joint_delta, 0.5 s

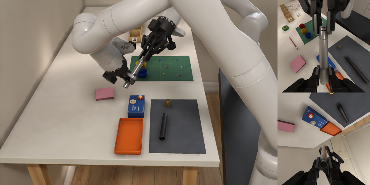R joints -32 55 -99 124 -78 -39 -73, 469 -1 227, 44 68 -59, -76 63 16, 19. L joints 0 36 -12 82 -32 71 122, 521 84 175, -18 -58 -80, -88 45 -13, 19. Camera 294 931 730, 18 -80 -58, -98 -19 -4

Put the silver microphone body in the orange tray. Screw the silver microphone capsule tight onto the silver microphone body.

R505522484501504475454510 L499500500500500500500482
